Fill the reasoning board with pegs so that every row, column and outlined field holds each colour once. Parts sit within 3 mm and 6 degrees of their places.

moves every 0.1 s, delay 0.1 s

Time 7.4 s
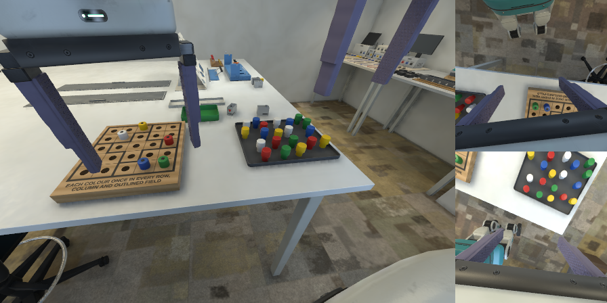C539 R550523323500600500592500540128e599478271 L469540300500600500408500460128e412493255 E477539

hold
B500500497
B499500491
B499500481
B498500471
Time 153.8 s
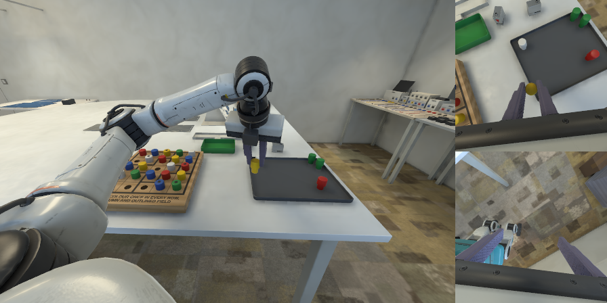C528 R604527215500600500572500430128e574481150 L516566361514590541595499468026e440533343 E545528

L431500497499488501500
L431501497499488501500
L431501498499488501500
L432501498499489501500
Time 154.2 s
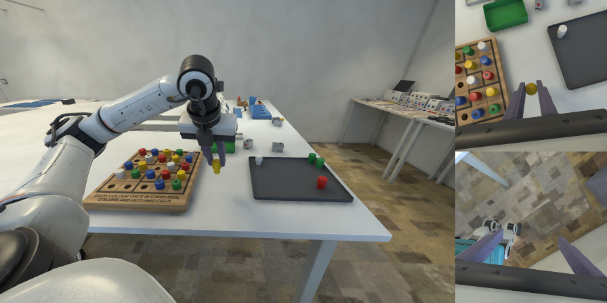C528 R604526215500600500572500430128e574482150 L486566360507590542599499485026e416536336 E545528

L432500498500489501500
L432500497500488501500
L432500497500488501500
Re500499500 L433501497499488500500e461503447
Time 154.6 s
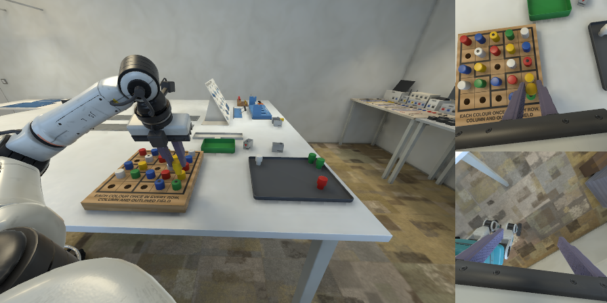C528 R604526215500600500572500430128e574482150 L457566359500590543600499502026e395540320 E545528

L433501497499488500500e464492438
L432500497500488501500e468483432
L434500497500489501500e477477432
L440502498500490501500e486478440
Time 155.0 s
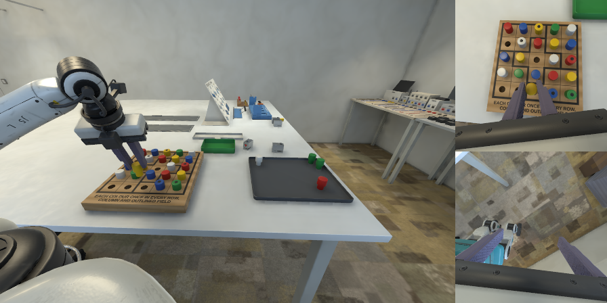C528 R604527215500600500572500430128e574482150 L424567357491591541598500521026e377536286 E545528

L448504499501491500500e493492456
L463508499501493500500
L478510499
L490507499
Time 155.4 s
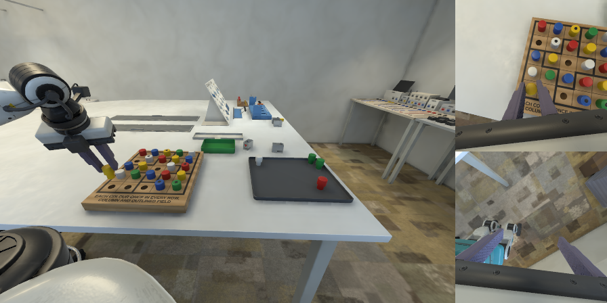C528 R604527215500600500572500430128e574482150 L408569357488591540595499531026e375534273 E545528

hold
hold
hold
L501507501
L501513501
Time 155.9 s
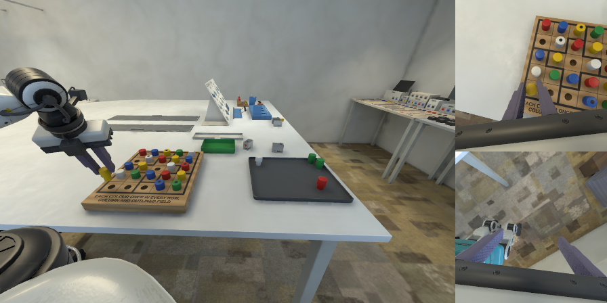C528 R604527215500600500572500430128e574482150 L406570357487591541595500531026e374535271 E545528

L500514500500499500500
L500512500
L500509500
L500507500
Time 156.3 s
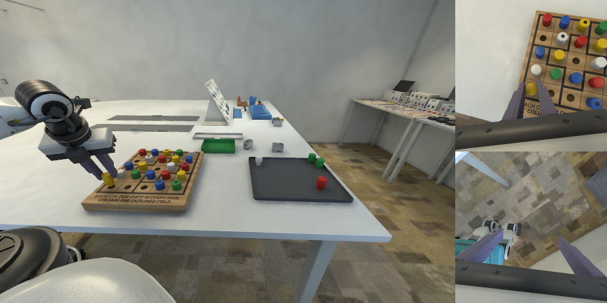C528 R604527215500600500572500430128e574482150 L406576357487591540595500531026e374536270 E545528

L500506500
L500507500
L500510500
L500510500
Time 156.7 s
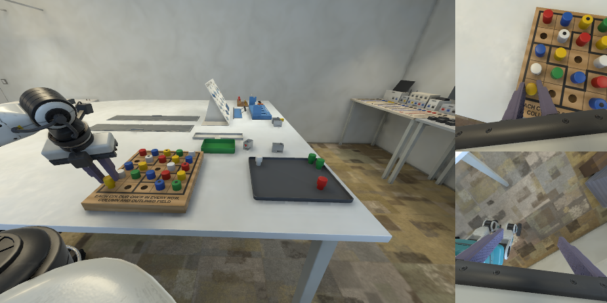C528 R604527215500600500572500430128e574482150 L406579357487591540595500531026e374536269 E545528

L500506500
hold
L500501499
hold
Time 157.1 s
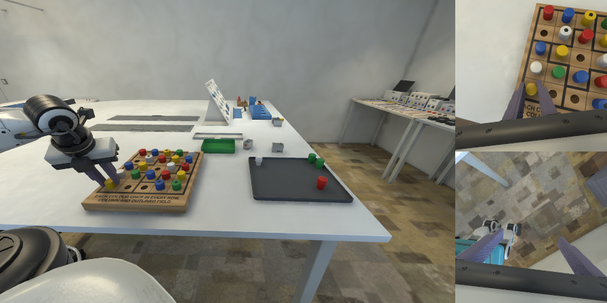C528 R604527215500600500572500430128e574482150 L406582357487591540595500531026e374536269 E545528

L500501500499500500512
L500501500
hold
hold
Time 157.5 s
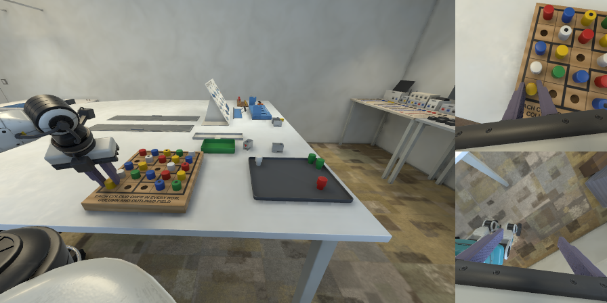C528 R604527215500600500572500430128e574482150 L406582357487591540595500531026e374536269 E545528

hold
hold
L500498500
L500489500
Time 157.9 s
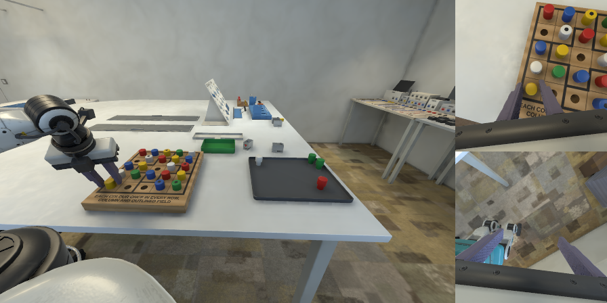C528 R604527215500600500572500430128e574482150 L406582357487591540595500531038e374536269 E545528

L504480500500501500500e500500507
L523479501500504500500
L544482503500507500500
L558489503499509501500
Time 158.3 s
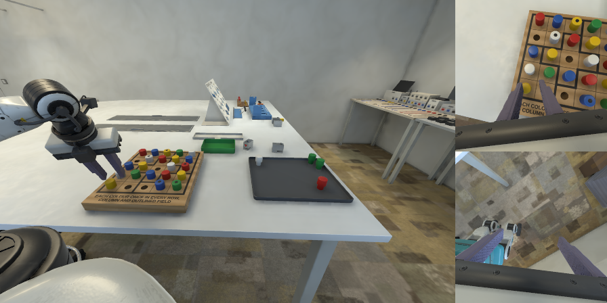C528 R604527215500600500572500430128e574482150 L416573357489591541597500526038e375534277 E545528

L564496503499511500500
L566500503499512500500e517500556
L566501503499512500500e524505561
L566500503499512500500e532511564
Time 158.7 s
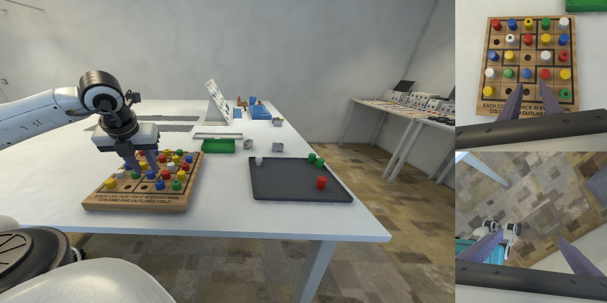C528 R604527215500600500572500430128e574482150 L444572359495591541600501509038e383534301 E545528

L566500502499511500500
L567500503499511499500
L567501503499512499500
L567500502499512500500
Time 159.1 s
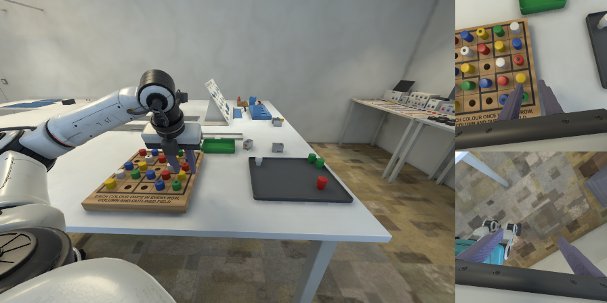C528 R604527215500600500572500430128e574482150 L469572360501592539600501494038e397539322 E545528

L567500502499512500500e562512539
Re500501501 L567501502499512500500e555499527
Re501500500 L566500502500512499500e549487519
Re501499500 L566499502500512499500e547482514
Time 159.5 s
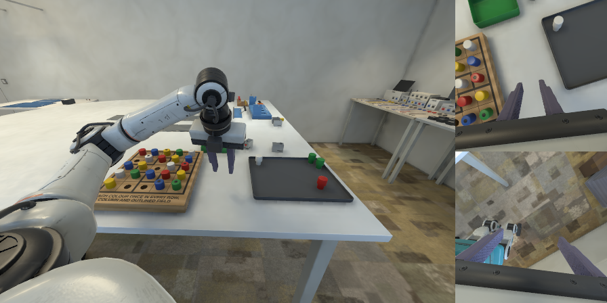C528 R604526215500600500572500430128e574482150 L498572361507593537597502477038e423543339 E545528

L566499502499512499500e551488511
Re500500500 L567500502499512499500e553493507
L567501502500512499500
L566500503500512499500
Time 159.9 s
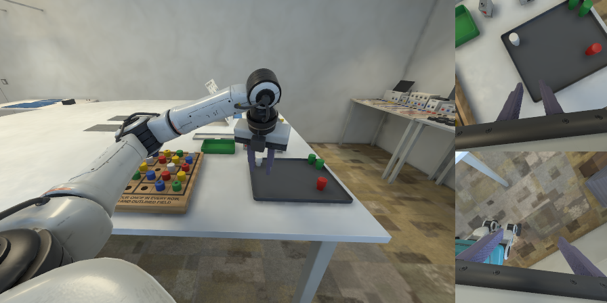C528 R604527215500600500572500430128e574481150 L527573361513593533592501461038e446538344 E545528

L567499502499512499500
L566500502500512499500
L565501503500512499500
L560503503500511499500
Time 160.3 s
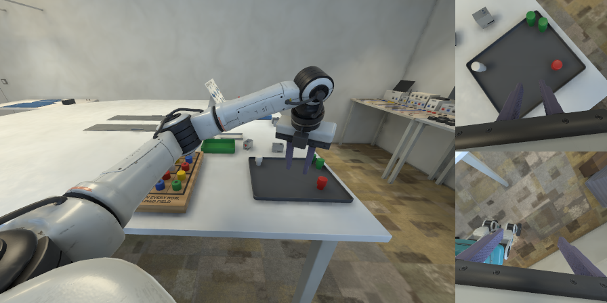C528 R604527215500600500572500430128e574482150 L559572362518594529582501443038e476535340 E545528

L551506502500509499500
L535509502500507498500
L520511503
L509508503
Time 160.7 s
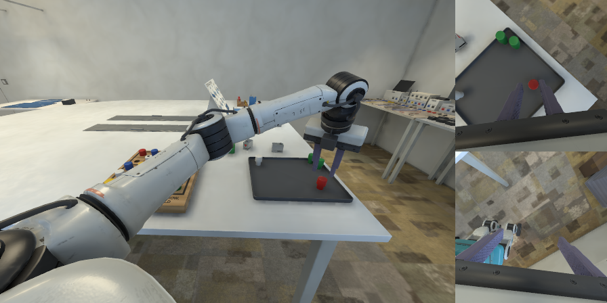C528 R604527215500600500572500430128e574482150 L574576362521594526577500436038e488534335 E545528

hold
hold
hold
L500510501
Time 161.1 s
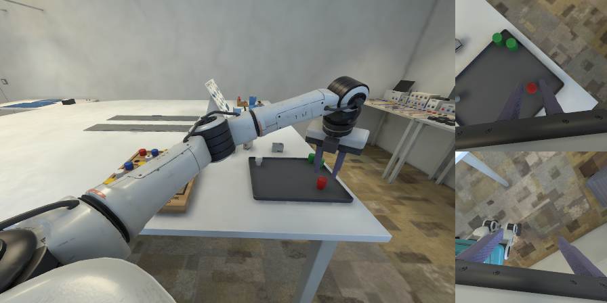C528 R604527215500600500572500430128e574482150 L576577363522594526576500436038e490535334 E545528

L500519501
L499519500
L500512500
L500507500
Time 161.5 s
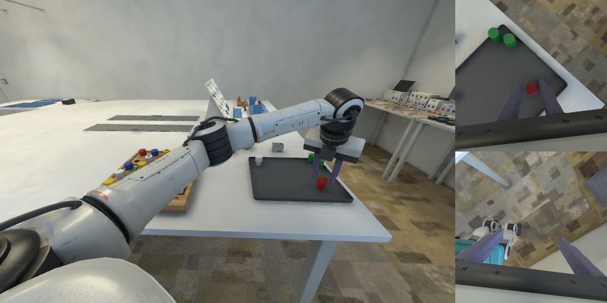C528 R604527215500600500572500430128e574482150 L576583363522594526577500436038e489538335 E545528

hold
hold
hold
L500499500500501500479
hold
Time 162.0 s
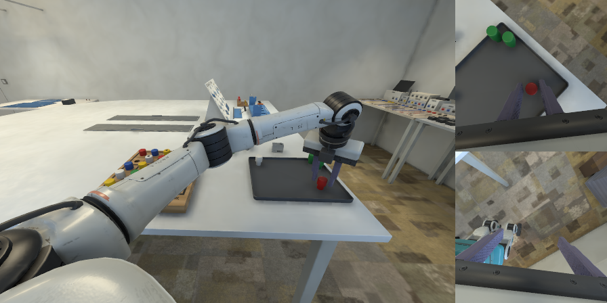C528 R604527215500600500572500430128e574482150 L576585363522594526576500435038e488539335 E545528

L500500500500500500500
hold
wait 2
L500495500
L500485500
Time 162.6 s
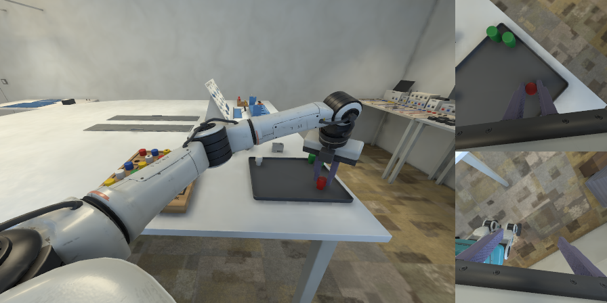C528 R604527215500600500572500430128e574482150 L576584363522594526576500435026e488539335 E545528

L495472500
L486462499500499500500
L470463499500497500500
L452475498500495500500
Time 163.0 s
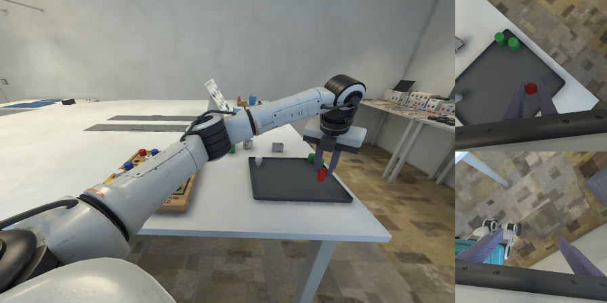C528 R604527215500600500572500430128e574482150 L573574363523594526576500436026e487534336 E545528

L440488498499494501500
L436496498499494501500
L436500498499494501500
L436501498499493501500e442498506
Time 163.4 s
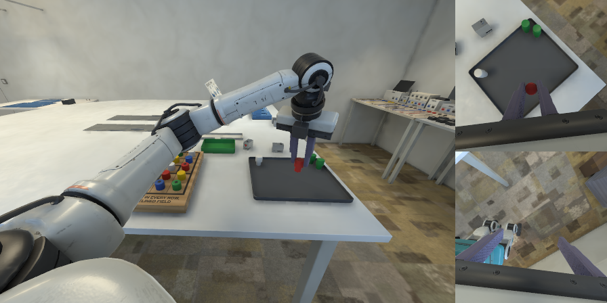C528 R604527215500600500572500430128e574482150 L550566362521594528581500442026e467533343 E545528

L436502497499493501500e441495501
L435502496499493501500e443502497
L435502497499494501500e445507493
L436501498499494501500e445505488
